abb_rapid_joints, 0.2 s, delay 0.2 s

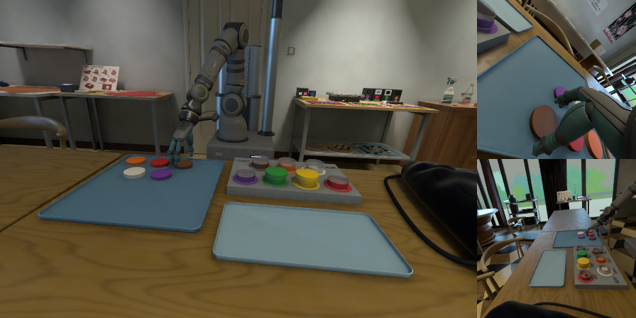R joints -85 3 -108 139 -139 -6 138, 407 -123 33, 0 -1 -100, 94 -33 0, 75, tips 12 -4 105, 20 82 106, 5 83 106. Torso joints 396. Base. Camera 1076 102 299, -93 -6 -36, -9 100 4
MoveAbsJ [-85.4,3.1,-108.1,139.1,-139.0,-6.4,138.1], vmax, fine, tool0;
g_MoveTo 74.5;
Set_thumb [12.5,-4.2,104.7];
Set_index [20.3,82.5,105.6];
Set_middle [5.5,83.5,105.6];
Set_torso [395.9];
Set_base [0.0,0.0,0.0];

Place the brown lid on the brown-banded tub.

MoveAbsJ [-40.9,3.5,-63.4,139.1,-119.3,-4.7,118.8], vmax, fine, tool0;
g_MoveTo 61.4;
Set_thumb [12.5,3.0,104.7];
Set_index [20.3,75.4,105.5];
Set_middle [5.4,76.8,105.6];
Set_base [0.1,0.1,0.0];
